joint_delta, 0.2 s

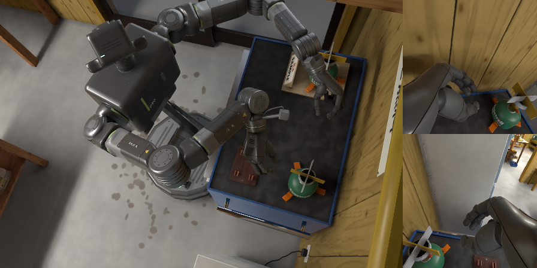R joints 114 4 -100 80 71 -115 159, 544 -54 260, 52 -4 -85, 6 -100 8, 17, tips 15 31 124, 23 63 125, 6 63 125, -10 40 65, -22 39 57. L joints 82 52 -67 90 79 -48 70, 613 188 232, 19 -74 -64, -97 -25 0, 17, tips 15 -31 124, 24 -63 126, 6 -63 125, -10 -40 66, -21 -39 59. Torso joints 367. Base. Camera 624 -323 1424, -26 21 -94, 86 50 -13

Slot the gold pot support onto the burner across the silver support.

R515508491521525500513501t500500500i500500500m501501500r500500501l501500501 L499499500499500500500499t500500500i500500500m500501500r500500500l500500499 B500500500
